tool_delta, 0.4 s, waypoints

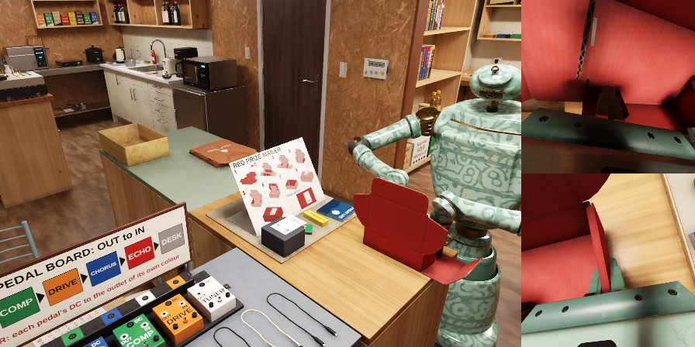R 423 790 1177, -38 86 -34, -65 1 76, 9. L 575 791 1066, -5 97 23, -65 -20 73, 0. Base. Camera 814, -1 42 91, 100 2 0

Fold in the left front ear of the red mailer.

R497500505500503500491 L504490497496507500500 B500500500
